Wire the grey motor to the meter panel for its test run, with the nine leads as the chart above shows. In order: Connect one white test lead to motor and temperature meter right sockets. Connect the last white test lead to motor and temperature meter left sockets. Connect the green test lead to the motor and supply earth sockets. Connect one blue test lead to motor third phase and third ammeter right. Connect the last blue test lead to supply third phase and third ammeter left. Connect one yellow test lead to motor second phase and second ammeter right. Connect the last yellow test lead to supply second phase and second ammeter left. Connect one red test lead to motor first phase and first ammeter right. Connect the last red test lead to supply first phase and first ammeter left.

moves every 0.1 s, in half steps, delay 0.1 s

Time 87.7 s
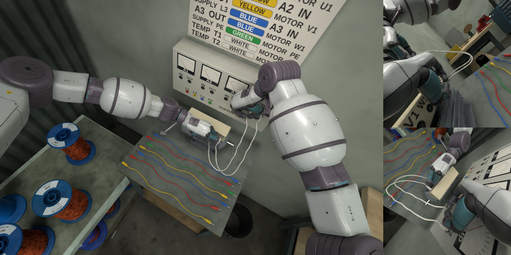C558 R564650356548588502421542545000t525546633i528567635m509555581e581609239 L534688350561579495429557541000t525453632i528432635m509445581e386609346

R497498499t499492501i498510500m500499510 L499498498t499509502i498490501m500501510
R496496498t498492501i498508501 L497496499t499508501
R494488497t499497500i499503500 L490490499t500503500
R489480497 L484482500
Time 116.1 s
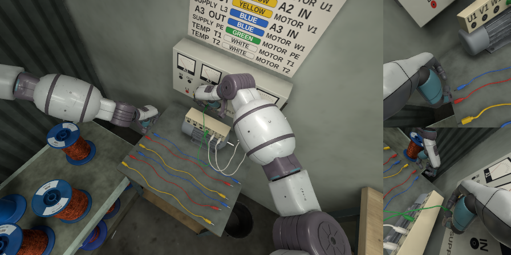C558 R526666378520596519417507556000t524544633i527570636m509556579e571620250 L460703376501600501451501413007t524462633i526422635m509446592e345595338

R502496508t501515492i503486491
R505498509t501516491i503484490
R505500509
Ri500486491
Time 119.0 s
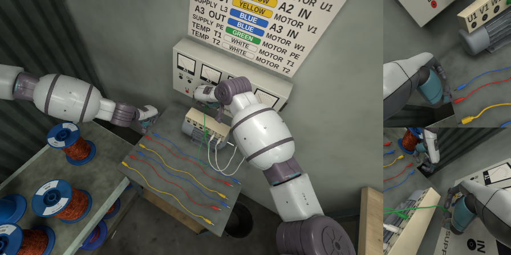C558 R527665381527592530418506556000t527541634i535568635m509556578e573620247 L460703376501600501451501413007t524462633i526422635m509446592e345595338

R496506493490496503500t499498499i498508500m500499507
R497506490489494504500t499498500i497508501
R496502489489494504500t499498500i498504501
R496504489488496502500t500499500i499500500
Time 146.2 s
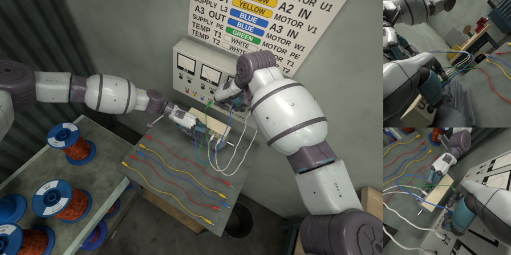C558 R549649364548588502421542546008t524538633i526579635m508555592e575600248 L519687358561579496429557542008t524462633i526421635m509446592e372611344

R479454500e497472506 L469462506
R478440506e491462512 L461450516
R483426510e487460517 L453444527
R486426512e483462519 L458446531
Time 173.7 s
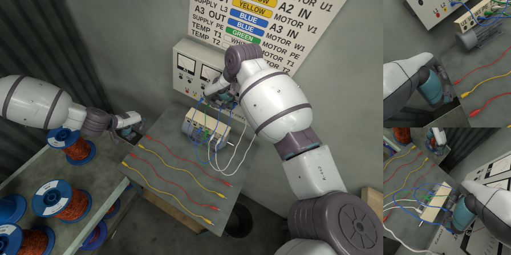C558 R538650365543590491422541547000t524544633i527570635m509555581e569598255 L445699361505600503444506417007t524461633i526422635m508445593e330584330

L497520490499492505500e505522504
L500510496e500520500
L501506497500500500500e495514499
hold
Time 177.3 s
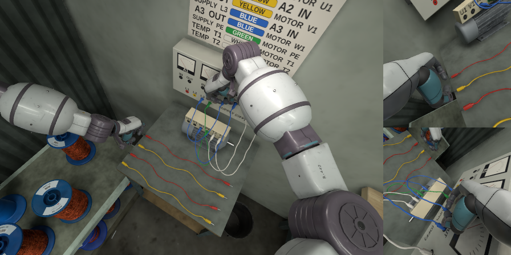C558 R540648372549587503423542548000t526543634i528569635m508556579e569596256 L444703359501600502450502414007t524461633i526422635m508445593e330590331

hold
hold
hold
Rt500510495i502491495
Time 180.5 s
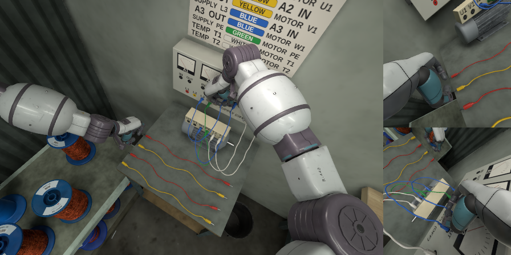C558 R541650370549587502422542546000t526547632i528567634m509554583e569597255 L444703358501600502450502414007t524461633i526422635m508445593e330590331

R511508519
R515508522m500501498
hold
Rm500502498 L502506508498500501500
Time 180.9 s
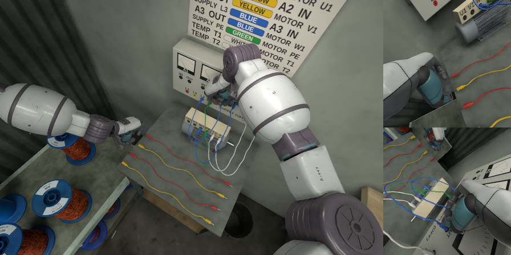C558 R541650370549587502422542545000t527546632i528567634m509554580e568598256 L443703358501600502450502414007t524461633i526422635m508445593e330590331

hold
hold
R512506516 L503504505
R510504513
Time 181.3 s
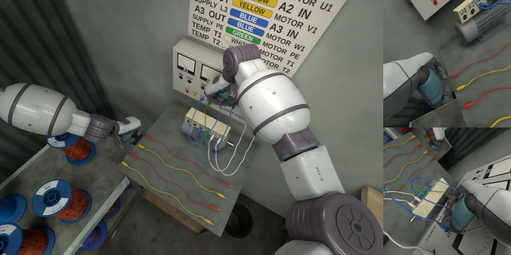C558 R541650371549587503422542545000t527546632i528567634m509556578e569598256 L443703358501600502450502414007t524461633i526422635m508445593e330590331

R507502508
R503500501
R501500497e503492498
R498500497e503492498
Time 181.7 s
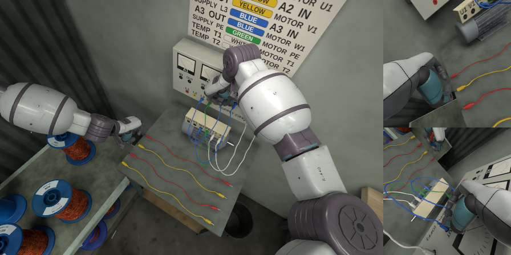C558 R541649370549587502422542546000t526547632i528567635m509556578e570598255 L444703359500600501450501414007t524461633i526422635m508445593e330590331

R498500497
hold
hold
hold
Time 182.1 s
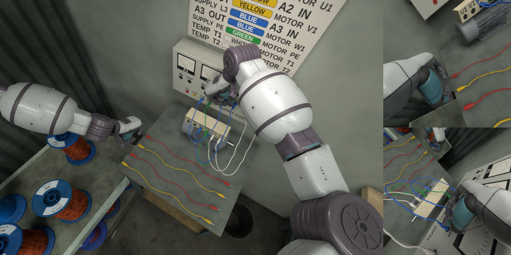C558 R541649370548588501422542546000t525547632i528567635m509556578e570596255 L444703359500600501450501414007t524461633i526422635m508445593e330590331

R497500499
Rt501509496i502492495m500499504
Rt500500499i500502498m500498509
Rt499493501i499509500m500499508
R497498499t499491502i498510501m500499509
R497496499t499492502m500500507
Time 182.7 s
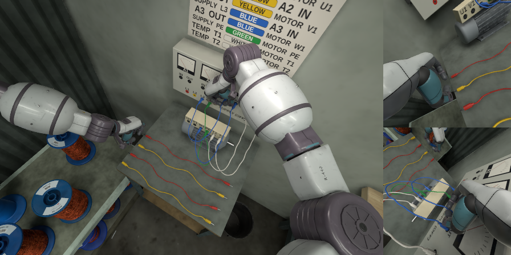C558 R541649370548588501422542546000t525545632i528571634m509554586e570596255 L444703359500600501450501414007t524461633i526422635m508445593e330590331

R494490497t499497500
R489482497i500500499
R483464498t500501500i500499500
R479448500
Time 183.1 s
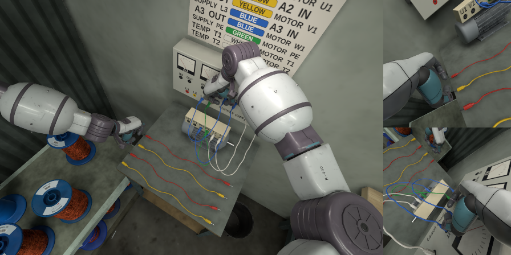C558 R539647369548588502422542546008t524538633i526578635m509554593e570596255 L444703359500600501450501414007t524461633i526422635m508445593e330590331

R481432506
R482426513e480456518
R485434513
R488450511
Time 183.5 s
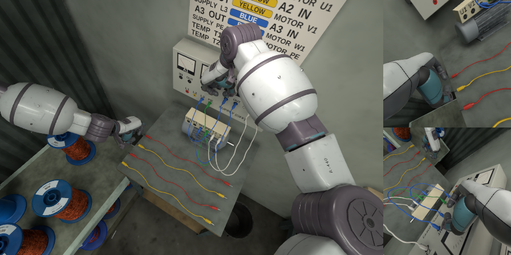C558 R535634370548588502422542546007t524539634i526578636m509554593e567589258 L444703359500600501450501414007t524461633i526422635m508445593e330590331

R494474506
R497486502
R500496500
hold
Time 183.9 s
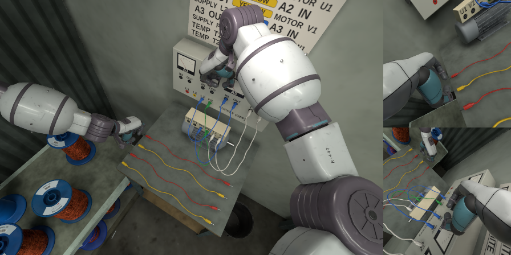C558 R533626372548588501422542546007t524539634i526578636m509554593e565585260 L444703359500600501450501414007t524461633i526422635m508445593e330590331

hold
hold
R502502487500502500500
R505506472501506502500
R510510448504510502500
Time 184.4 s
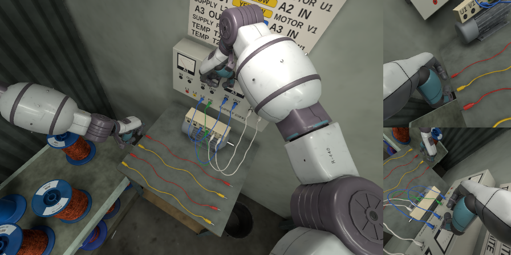C558 R533626371548587501422543546007t524539634i526578636m509554593e566585259 L444703359500600501450501414007t524461633i526422635m508445593e330590331

R518514427505514504500e559510434
R527516411506522506500e567512416
R534516402505528509500e569516403
R541514403508530509500e566516398
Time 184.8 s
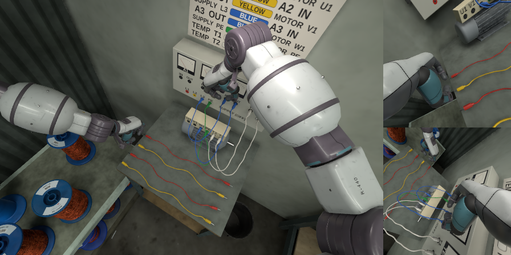C558 R537629357547589499427539556007t524539634i526578636m509554593e577587245 L444703359501600501450501414007t524461633i526422635m508445593e330590331

R549518405508534509500e561518394
R553516407509536511500e555518390
R554514409509536511500e547516388
R552516410506536510500e540516388
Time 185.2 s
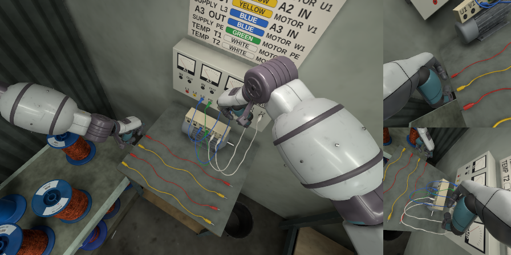C558 R546632336540592495441530575007t524539634i526578636m509554593e591591222 L444703359501600501450501414007t524461633i526422635m508445593e330590331

R550518414508536509500e531514393
R539528423508538509500e525518398
R529536433508538509500e518520411
R518544446508536509500e512520424
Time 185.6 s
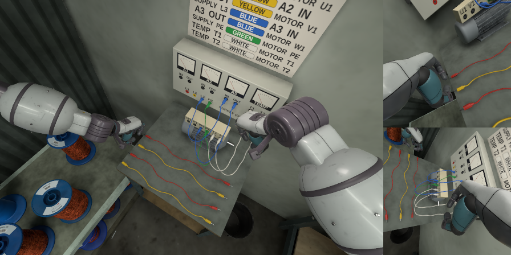C558 R556637317531595491463521590007t524539634i526578636m509554593e598595198 L444703359500600501450501414007t524461633i526422635m508445593e330590331

R508556454508536509500
R502556460509536508500
R500562459509536508500
R500558459510536510500
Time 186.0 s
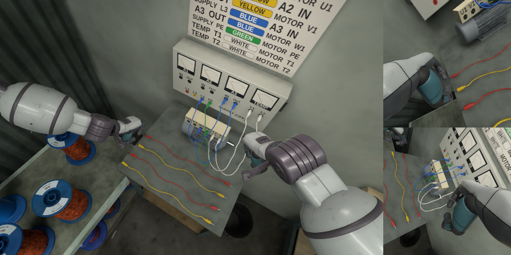C558 R558648306521597490488513598007t524539634i526578636m509554593e600600184 L444703359500600501450501414007t524461633i526422635m508445593e330590331

R498558460510536510500
R500560459509536508500
R500562459508536509500e499518457
R497562463508534509500e497516463
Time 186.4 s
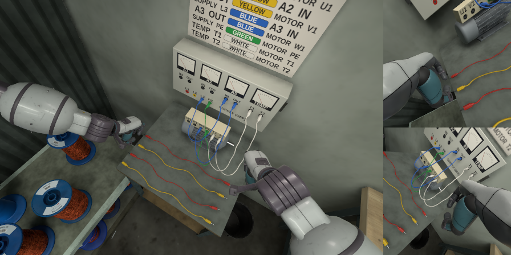C558 R558661297512599493515505599007t524539634i526578636m509554593e600606172 L444703359501600501450501414007t524461633i526422635m508445593e330590331

R497564467508532507500e495524471
R496572477507526505500e495528482
R494582485506522506500e495532496
R491584496505518504500e495536507
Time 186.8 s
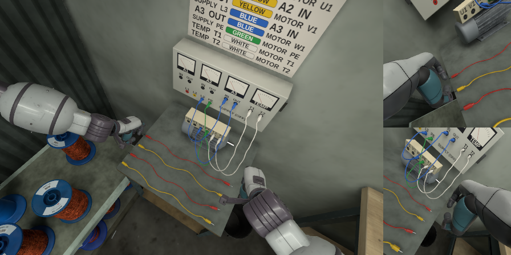C558 R557676290504600497538501593007t524539634i526578636m509554593e600610166 L444703359500600501450501414007t524461633i526422635m508445593e330590331

R490588503502514503500e494540517
R491584505501510502500e494538517
R491576505503508501500e493536516
R495558503503506501500
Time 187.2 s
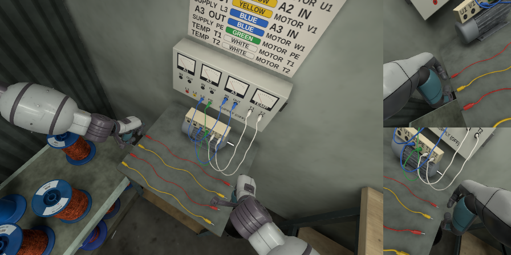C558 R555694290501600498548501588007t524539634i526578636m509554593e598618169 L444703359500600501450501414007t524461633i526422635m508445593e330590331

R497540502503504501500
R497522499
R499510498
R500502500
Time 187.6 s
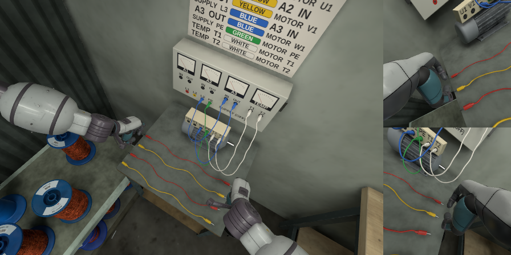C558 R554704291500600500551500586007t524539634i526578636m509554593e597623170 L444703359500600501450501414007t524461633i526422635m508445593e330590331

hold
hold
R493514504500498500500 L504516495e501522502
R484530509500494500500 L513532490e502542503
R472550516500490500500 L517554486500502500500e512564505
